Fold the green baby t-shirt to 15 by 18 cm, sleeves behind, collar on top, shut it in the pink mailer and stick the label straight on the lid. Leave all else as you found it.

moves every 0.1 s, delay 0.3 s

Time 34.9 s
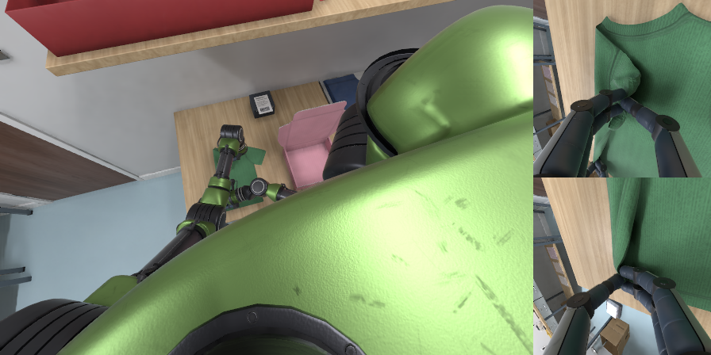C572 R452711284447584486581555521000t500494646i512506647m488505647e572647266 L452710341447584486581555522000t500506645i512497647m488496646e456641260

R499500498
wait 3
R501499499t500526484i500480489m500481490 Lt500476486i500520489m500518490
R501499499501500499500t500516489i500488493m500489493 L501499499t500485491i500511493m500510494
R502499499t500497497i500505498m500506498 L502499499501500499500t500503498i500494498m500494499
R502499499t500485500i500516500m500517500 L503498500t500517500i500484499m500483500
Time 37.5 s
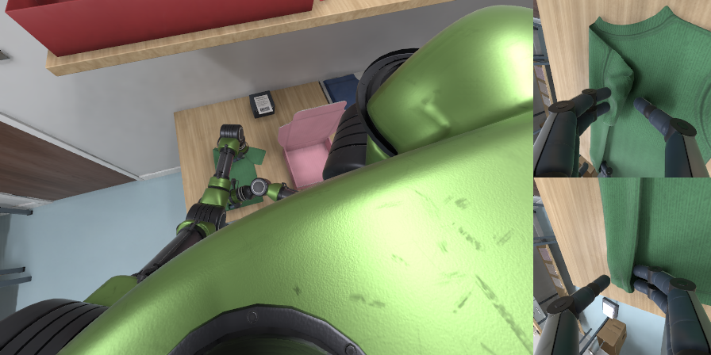C572 R455710285451586487583550522032t500475645i512524646m488524646e573646265 L455710342451586487583551523032t500525646i512477646m488476647e456642260

R502498499501500498500 L501496499501500498500
R503496500501500497500 L503493499501500497500
R504494500501500496500 L504491500501500496500
R506492501502500495500 L506488500501500495500
R508491501502500494500 L507487501502500494500
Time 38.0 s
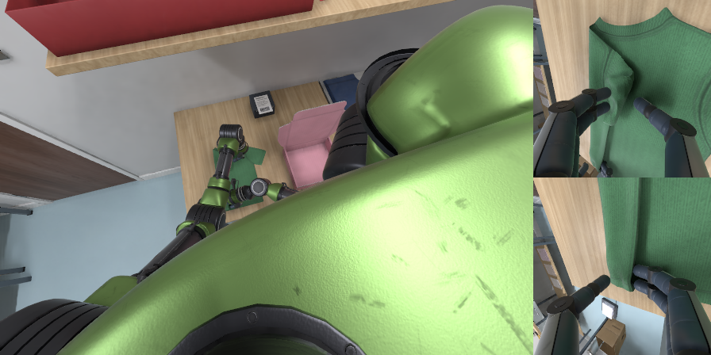C572 R455710285452587487584549522032t500475645i512524646m488524646e574646265 L455709342452587487584550523032t500525646i512477646m488476647e456642260

R510490502502500492500 L509486502502500492500
R512489502502500490500 L509486501503500490500
R514488503503500488500 L510485502503500488500
R515487503504500487500 L512485502504500487500
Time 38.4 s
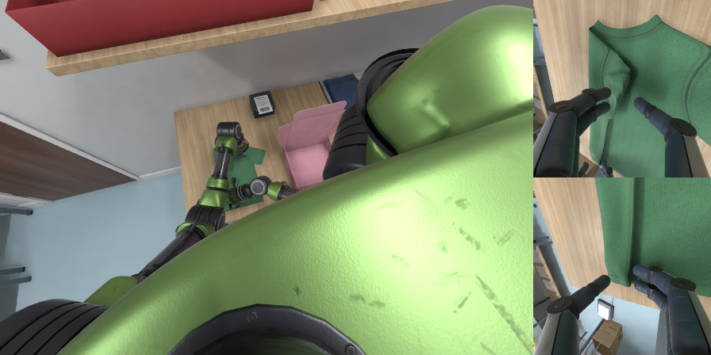C572 R458707286458590489587543523032t500475645i512524646m488524646e574646265 L458705343458590489587543524032t500525646i512477646m488476647e455642259

R517487504504500486500 L513485503504500486500
R519487505504500486500 L514485502504500486500
R521486506504500485500 L516485503503500485500
R523485506504500485500 L517486503503500486500
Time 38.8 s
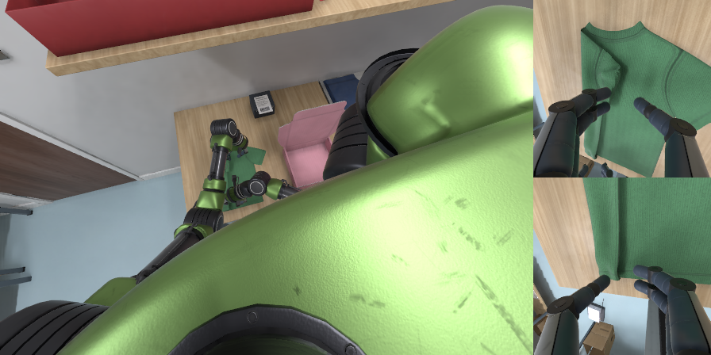C572 R463703287471596492592530525032t500475645i512524646m488524646e575645265 L462700344472596493592529525032t500525646i512477646m488476647e454643257

R521486506504500487500 L516487503503500487500
R519488505503500489500 L514489503503500489500
R515491504502500491500 L511491502502500491500
R512493502502500493500 L508494501502500494500
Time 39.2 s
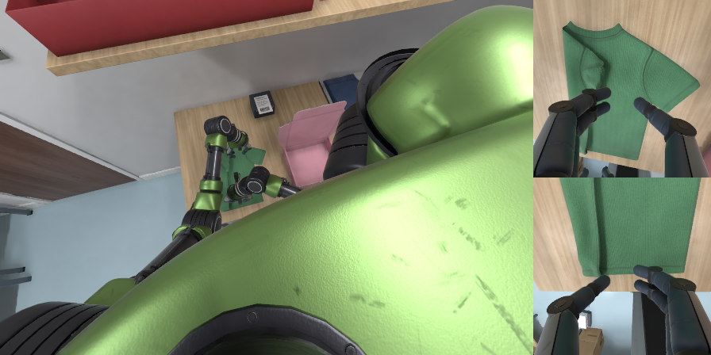C572 R471698290489599497596512526032t500475645i512524646m488524646e575646265 L468695346489599497596512526032t500525646i512477646m488476647e452644256

R507495501 L505496500
hold
L501499499500500499500
hold
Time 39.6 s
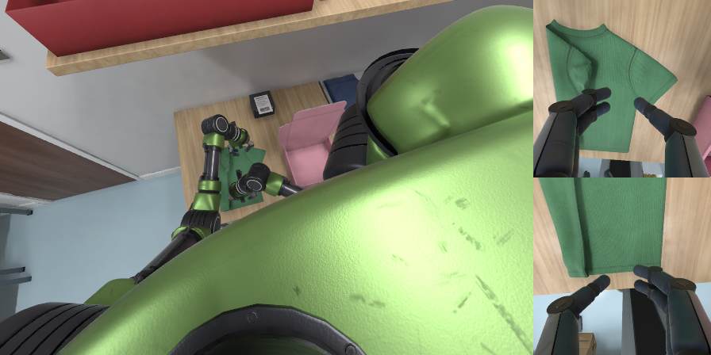C572 R477695291499600500597501526032t500475645i512524646m488524646e575646265 L472692347499600500596501526032t500525646i512477646m488476647e452644256

hold
R501501499t500502500i500498500m500498500 L502500500t500499499m500501499
R503502500t500504499i500497499m500497500 L505501501t500495499i500503500m500504499
R506504500t500502500i500499500m500499500 L509502502t500498500i500502500m500502500
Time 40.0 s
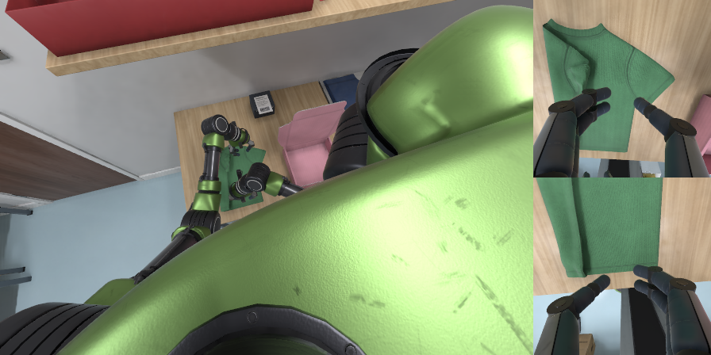C572 R477695292499600500597500526032t500475645i512524646m488524646e575646265 L472692347500600500596500526032t500525646i512477646m488476647e452644256

R508505500t500505498i500496499m500496499 L513503503t500495499i500503499m500504499
R510507500t500499501i500501501m500501501 L516505504t500501500i500501500m500499500
R511508501i500501501m500501501 L517506505i500500501m500499500
R511509501 L518508506t500502501i500499501
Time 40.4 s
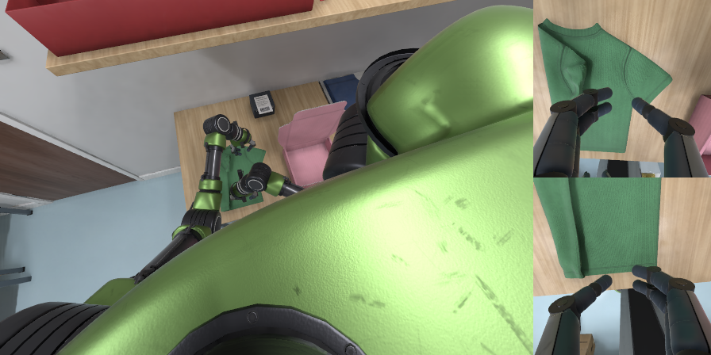C572 R478696292499600500597501526027t500478645i512522646m488522646e575645265 L474693347500600500596500526027t500522645i512478646m488479646e452644257

R511509501 L517509506
R510510501 L516510505
R509510500 L516510505
R509511500 L515511505
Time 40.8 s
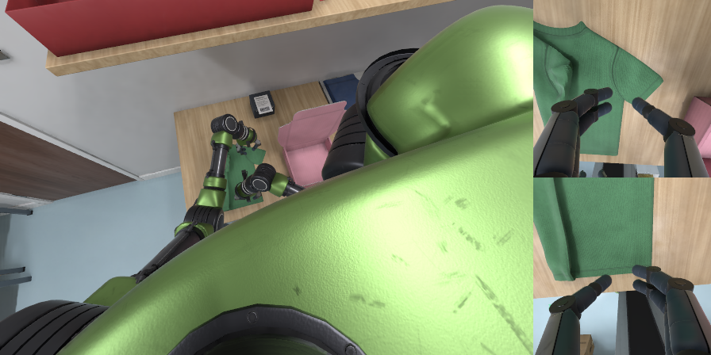C572 R482699293499600500597501526028t500477646i512522647m488522647e578644262 L481696350500600500596500526027t500523645i512479647m488479646e454642259

R508511501 L513512504
R508512501 L512513503
R507512500 L511513503
R507513500 L510515503
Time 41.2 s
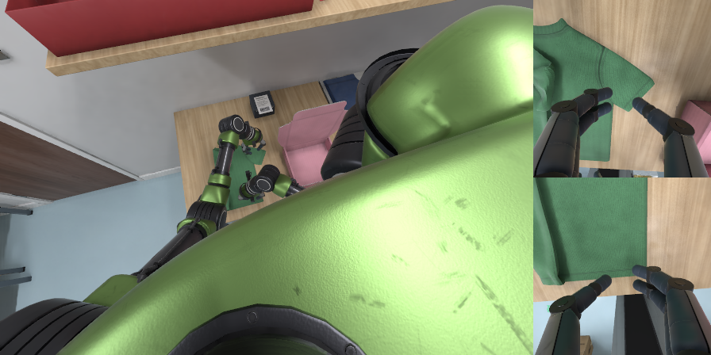C572 R485702293499600500597501526028t500477646i512522647m488522647e579642259 L486699352500600500596500526027t500523646i512479647m488479646e456641262

R506513500 L510516503
R505513500 L509517502
R503513500 L507517502
R501513500 L503517500
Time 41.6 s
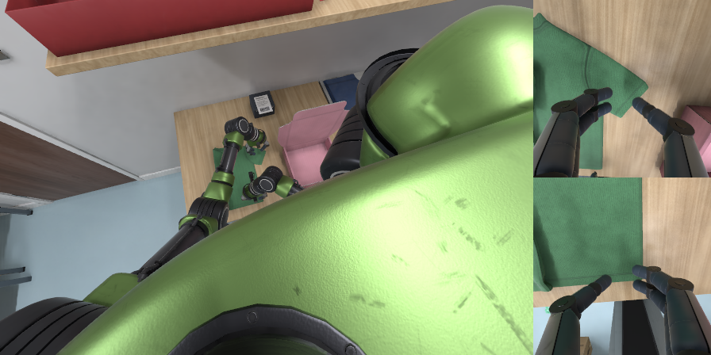C572 R488707294499600500597501526028t500477646i512522647m488522647e580642256 L490704354500600500596500526027t500523646i512479647m488479646e458639264

R500511499 L501514499
R500508499 L500511499
R500505498 L500507499
L500504499
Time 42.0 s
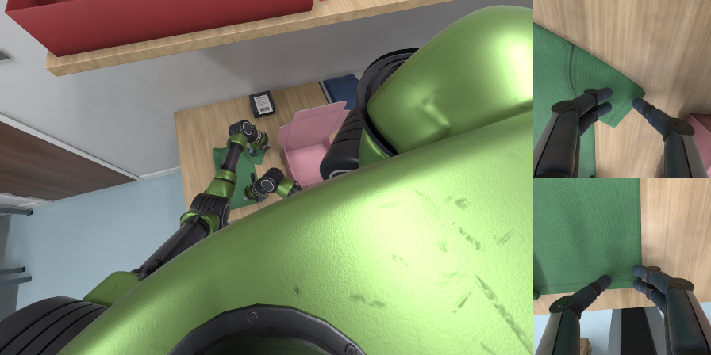C572 R489712294500600500597500526028t500477646i512522647m488522647e579641255 L492712355500600500596500526027t500523646i512479647m488479646e459637267

R500503499
R500503499
hold
hold
